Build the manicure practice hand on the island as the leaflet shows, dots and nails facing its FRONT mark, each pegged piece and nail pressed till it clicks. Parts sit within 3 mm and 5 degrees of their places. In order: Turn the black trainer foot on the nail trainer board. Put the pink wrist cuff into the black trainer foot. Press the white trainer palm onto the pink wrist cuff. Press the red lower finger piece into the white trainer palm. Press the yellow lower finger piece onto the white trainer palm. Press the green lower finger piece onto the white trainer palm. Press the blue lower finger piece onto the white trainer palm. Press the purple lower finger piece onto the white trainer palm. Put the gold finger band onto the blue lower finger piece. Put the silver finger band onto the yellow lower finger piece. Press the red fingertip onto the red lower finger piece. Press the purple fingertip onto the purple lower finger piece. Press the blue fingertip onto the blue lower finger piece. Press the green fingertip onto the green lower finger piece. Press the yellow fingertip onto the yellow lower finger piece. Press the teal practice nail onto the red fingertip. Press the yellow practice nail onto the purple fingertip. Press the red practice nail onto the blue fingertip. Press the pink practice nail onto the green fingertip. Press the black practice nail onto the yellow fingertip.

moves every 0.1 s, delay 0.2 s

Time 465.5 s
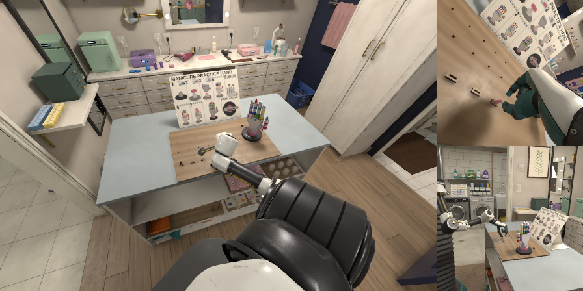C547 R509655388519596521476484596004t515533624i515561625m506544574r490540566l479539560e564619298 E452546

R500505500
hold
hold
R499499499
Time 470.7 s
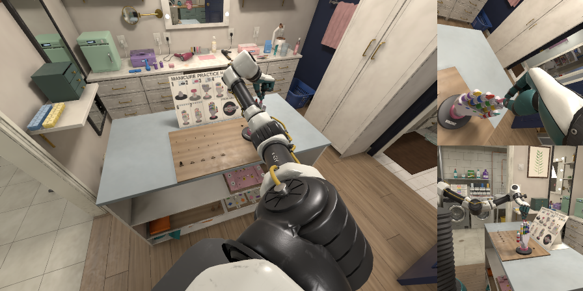C547 R555602424525597494573485567000t516540624i517552625m506545563r490543556l478541551e542588336 E452546

hold
R500502499500500500500
hold
hold
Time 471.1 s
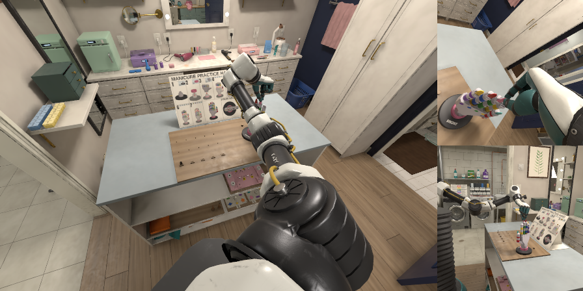C547 R555603424526597495573484567000t515540624i517552626m506545563r490543556l478541551e542589336 E452546

R499502498
R498502498
R498502498
R498503498
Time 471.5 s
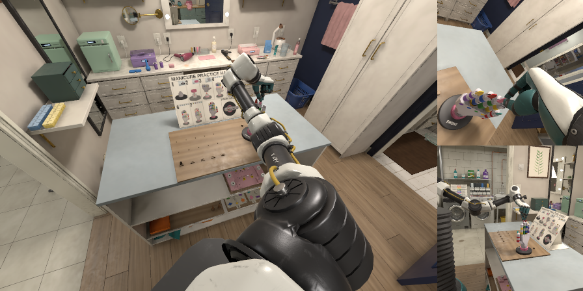C547 R555604424526597495573484567000t515540624i517552626m506545563r490543556l478541551e542589336 E452546

R499504499
R499504499
R499504499
R499505498
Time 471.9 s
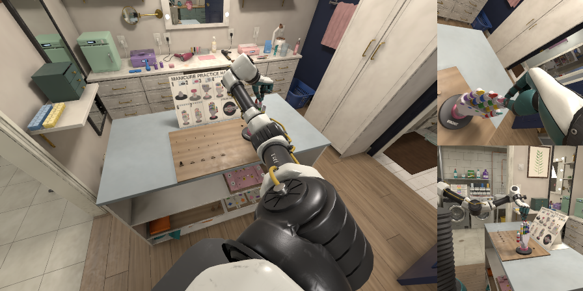C547 R555604424526597495573484567000t515541624i517552626m506545563r490543556l478541551e541589336 E452546

hold
hold
hold
Rt504510496i502489496
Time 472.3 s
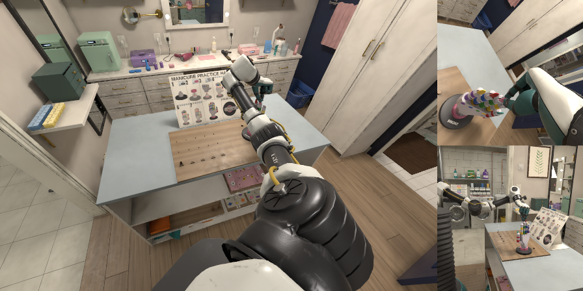C547 R555605424526597495573484567000t515541624i517552626m506545563r490543556l478541551e542590336 E452546

hold
R499500498
R500497498
R500495498
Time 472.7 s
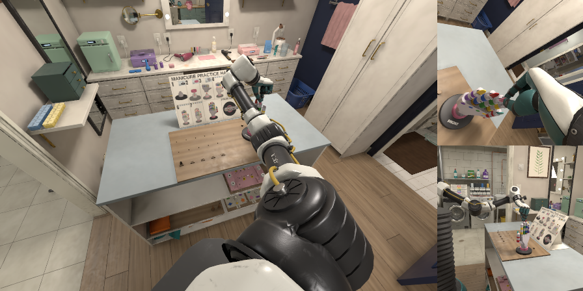C547 R554605424526597495573484567000t516541623i517552626m506545563r490543556l478541551e542590336 E452546

hold
hold
hold
Rt502508498i501492497
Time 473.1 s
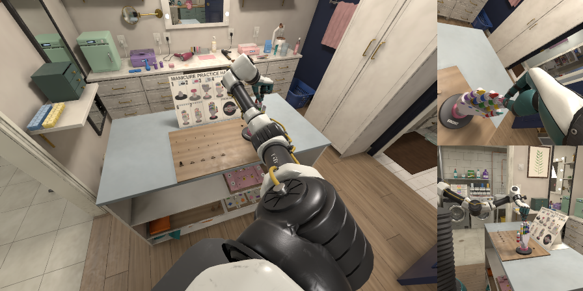C547 R554604423525597494573485567000t516540624i517552626m506545563r490543556l478541551e542589335 E452546

Rt500503499i500497499
Rt500499500i500501500
Rt500497500i500503500
Rt501495500i500505500
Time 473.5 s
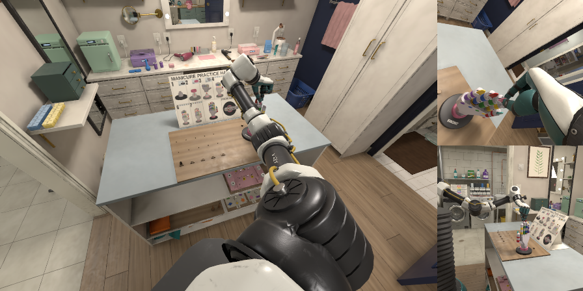C547 R554604423526597494573485567000t516539624i517552626m506545563r490543556l478541551e542589335 E452546

Rt500493500i499509499m500499505r500498504l500499502
Rt499496500i498507500m500499504l501498505
Rm500499507r500498507l500499504
R500497499m500500504r500500504
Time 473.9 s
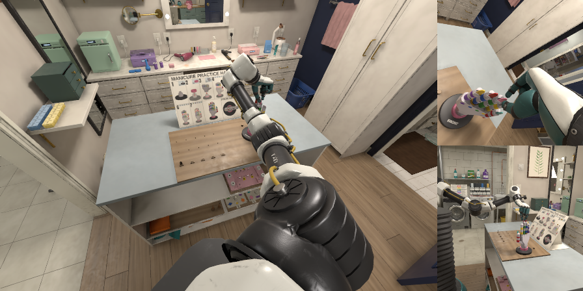C547 R554604424526597495573484567004t516532624i516560625m506544567r490541559l478540553e542589335 E452546

R500491498500499500500m500501504r500500502l500500502
R498486497500498500500m500500502r500500502
R486484490501493501500m500500502
R472487482501487501500m500500502r500500502l500500502
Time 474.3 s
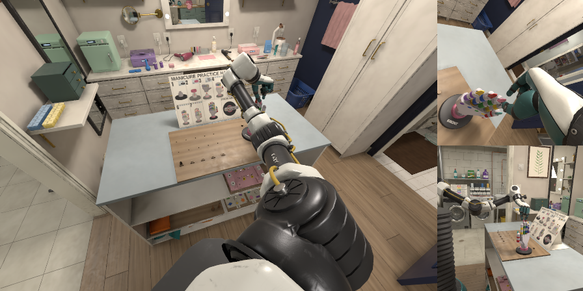C547 R554602424526597495572485567005t515532624i515562626m507544571r490541563l478540556e542589336 E452546

R460496474500485501500m500500502r500500502
R453505470500486502500
R449513469500485502500l501500501
R449515470500484502500
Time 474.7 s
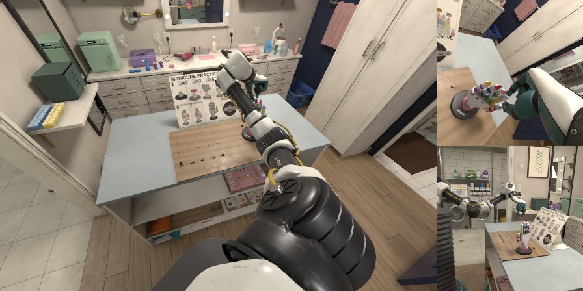C547 R540600416525597500559485579005t515532624i515562626m507544574r490541565l478540559e546594332 E452546

R450517471499484502500
R450518471500484502500
R450520471500485502500
R451521471500486502500
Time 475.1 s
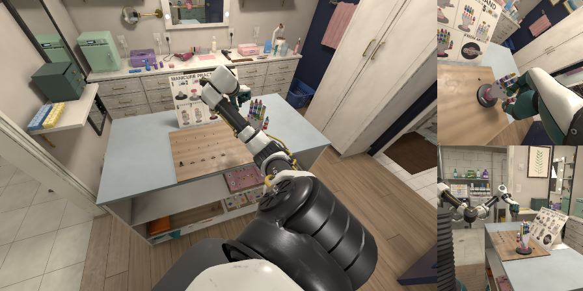C547 R521607405522597506541486590005t515532624i515562626m507544574r490541566l479540559e543604326 E452546

R452522472500488502500
R453523472500489501500
R454525472500488501500
R455525473500487501500
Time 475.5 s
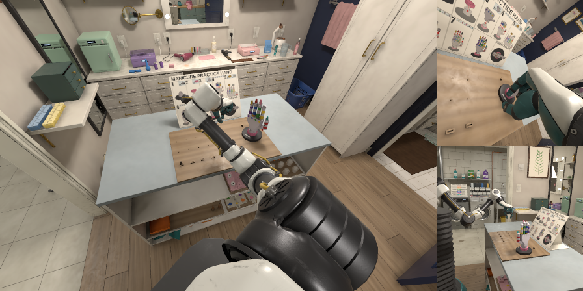C547 R504615396519598509527486595005t515532624i515562626m507544574r490541566l479540559e535613319 E452546

R455527473500486502500
R455528473500486502500
R456529473500486502500
R457530474501486502500
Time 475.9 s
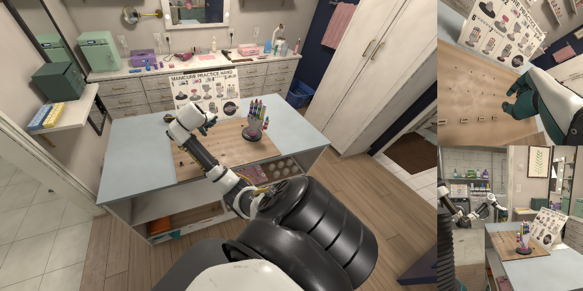C547 R484627384515598512508486599005t515532624i515562626m507544574r490541566l479540559e519625302 E452546

R457532474501487502500
R459532475500488501500
R463533478500489501500
R469533481500489502500
